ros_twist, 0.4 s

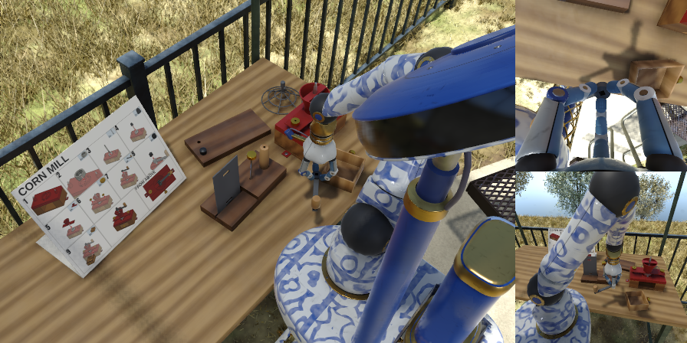R 319 -191 133, 0 -1 -100, -31 -95 1, 18, tips 0 -15 145, 16 9 145, -15 9 146. Base. Camera -157 588 1233, 42 -47 -77, -74 -67 0

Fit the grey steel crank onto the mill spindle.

twist: {linear: {x: 0.073, y: -0.087, z: 0.069}, angular: {x: 0.02, y: 0.02, z: 1.05}}
gripper: {position: 0.025}
thumb: {thumb_x: 0.000, thumb_y: 0.000, thumb_z: 0.000}
index: {index_x: 0.000, index_y: 0.000, index_z: 0.000}
middle: {middle_x: 0.000, middle_y: 0.000, middle_z: 0.000}
cmd_vel: {linear: {x: 0.000, y: 0.000}, angular: {z: 0.000}}
